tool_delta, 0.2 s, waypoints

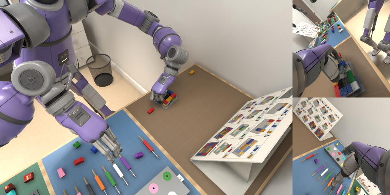R -140 430 231, 0 100 0, 85 0 -52, 96, tips 15 -12 123, 21 106 124, 4 106 125, -13 107 122. L 41 630 548, 5 100 -5, 71 0 71, 4, tips 19 -33 106, 19 -59 108, 7 -45 63, -10 -43 55. Base. Camera 655, -3 75 67, 100 4 0

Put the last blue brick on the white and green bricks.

R500500500 L499500503500499500496t500493497i501508497m500500500r500500500 B500500500
